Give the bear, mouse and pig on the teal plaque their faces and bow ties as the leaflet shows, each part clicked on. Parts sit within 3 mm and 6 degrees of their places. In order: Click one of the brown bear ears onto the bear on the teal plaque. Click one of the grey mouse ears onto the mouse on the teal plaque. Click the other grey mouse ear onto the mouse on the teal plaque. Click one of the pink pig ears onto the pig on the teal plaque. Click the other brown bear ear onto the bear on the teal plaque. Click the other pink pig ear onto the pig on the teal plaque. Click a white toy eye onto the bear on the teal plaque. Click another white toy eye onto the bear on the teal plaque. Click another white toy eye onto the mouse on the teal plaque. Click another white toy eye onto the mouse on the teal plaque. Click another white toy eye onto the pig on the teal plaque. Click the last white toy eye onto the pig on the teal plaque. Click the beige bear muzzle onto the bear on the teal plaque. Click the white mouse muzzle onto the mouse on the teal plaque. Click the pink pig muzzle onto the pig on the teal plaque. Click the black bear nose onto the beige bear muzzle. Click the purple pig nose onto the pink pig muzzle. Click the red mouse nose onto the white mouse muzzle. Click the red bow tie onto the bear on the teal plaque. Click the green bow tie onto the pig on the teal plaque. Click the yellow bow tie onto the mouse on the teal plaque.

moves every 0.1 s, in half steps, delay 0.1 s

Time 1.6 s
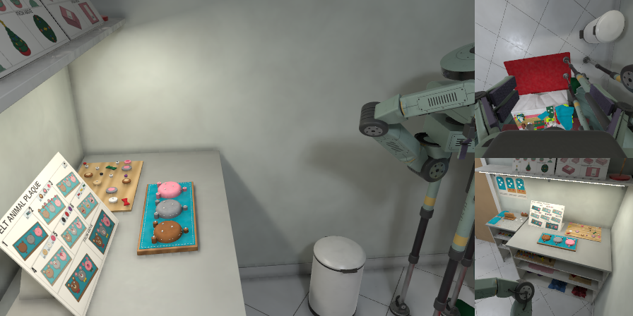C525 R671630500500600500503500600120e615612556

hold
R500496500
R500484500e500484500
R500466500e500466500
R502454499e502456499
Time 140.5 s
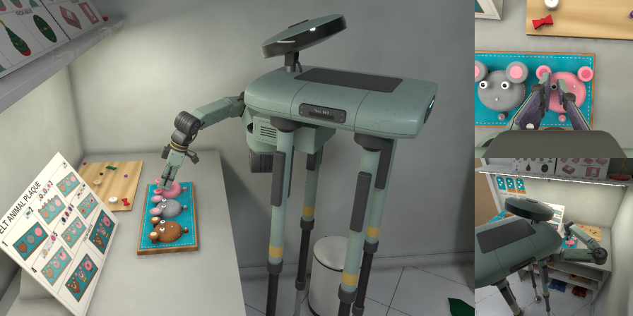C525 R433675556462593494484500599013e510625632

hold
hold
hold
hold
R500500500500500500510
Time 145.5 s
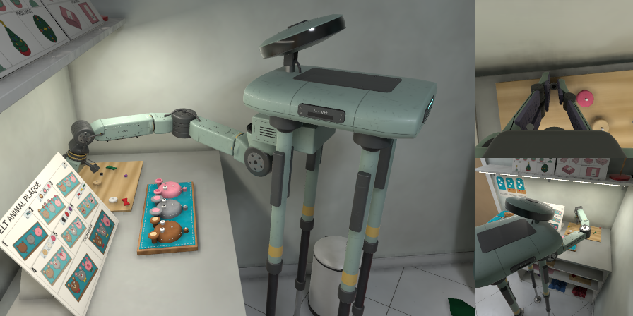C525 R343683556462593499498500600013e448631594

hold
R500486500
R502466499
R516440501500510500500
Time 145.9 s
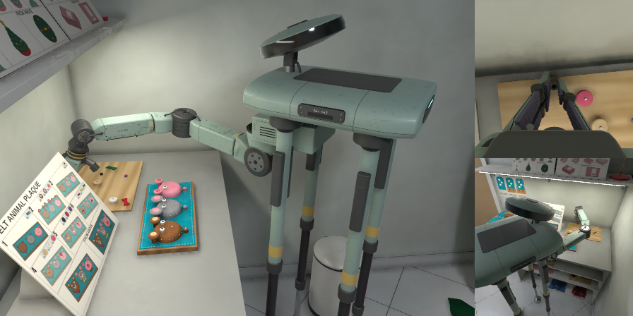C525 R343681556462593499498500600013e448630594

R534426506502520499500
R563430509501526497500e532454529
R588448510499526498500e548460548
R605466513499528498500e560464558
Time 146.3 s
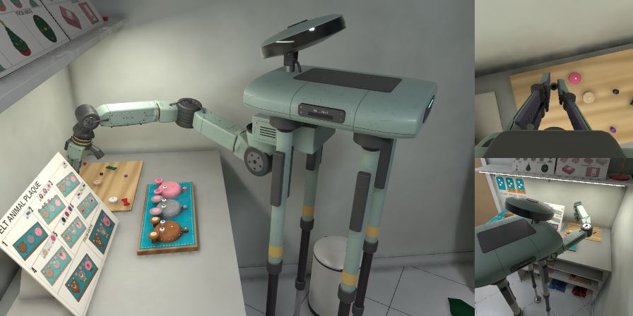C525 R353667557463593505513500599013e452622597

R612480514499528498500
R612492514499528498500
R611500512500528496500
R614502513500528496500
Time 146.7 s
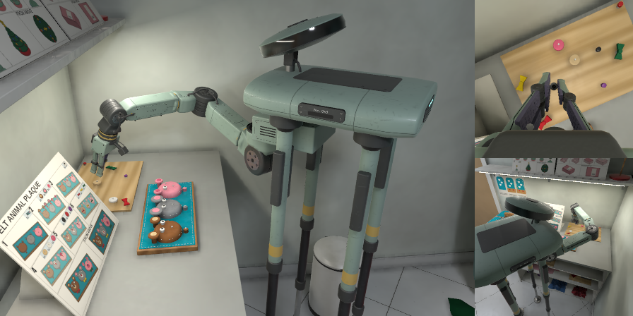C525 R377663560464592512533500594013e466614609

R613502511499528498500e560486535
R612502514499528498500e553512539
R614502513498528496500e549516536
R612504514500528496500e553500530
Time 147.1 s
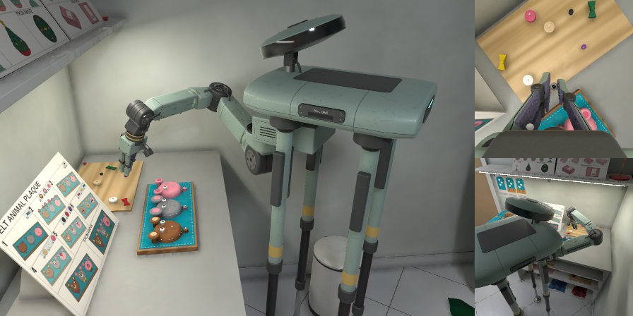C525 R401663562467592519552501586013e479612617

R614506513501528497500
R608512511501528497500
R599516511499526498500
R569520508499518498500
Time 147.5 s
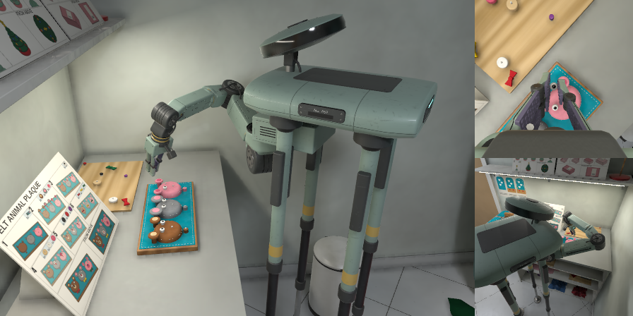C525 R424665565472592525568501574013e492611623

R538520504498512496500
R514514502
hold
hold
